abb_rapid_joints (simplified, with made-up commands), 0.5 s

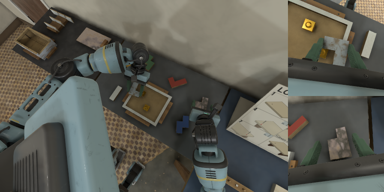R joints 64 40 -29 111 -146 72 25, 622 -255 56, 71 17 -69, 24 -97 0, 75. L joints 115 12 -87 60 -68 107 -120, 517 69 68, -56 -7 -82, -14 99 2, 58. Torso joints 326. Base. Camera 370 -159 746, 21 24 -95, 52 -85 -10
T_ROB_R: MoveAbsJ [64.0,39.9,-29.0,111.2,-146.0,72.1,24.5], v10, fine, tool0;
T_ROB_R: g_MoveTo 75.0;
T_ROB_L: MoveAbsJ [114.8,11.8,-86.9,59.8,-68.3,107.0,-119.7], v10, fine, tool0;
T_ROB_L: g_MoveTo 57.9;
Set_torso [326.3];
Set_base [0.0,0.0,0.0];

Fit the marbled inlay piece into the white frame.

T_ROB_L: MoveAbsJ [116.4,7.6,-92.6,55.7,-67.2,107.1,-128.3], v50, fine, tool0;
T_ROB_L: g_MoveTo 49.0;
Set_base [0.0,0.1,0.0];
